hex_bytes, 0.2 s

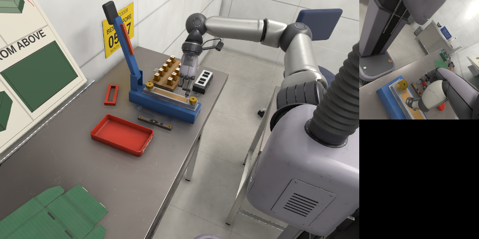R 83 535 700, -1 100 0, -19 0 -98, 23, tips 12 15 104, 13 64 105, 5 37 62, -8 34 55. Base. Camera 645, 7 69 72, 99 -10 0

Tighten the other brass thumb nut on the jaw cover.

87F8288BD8017FD74AB66800800800800800800800800800800800800800800800
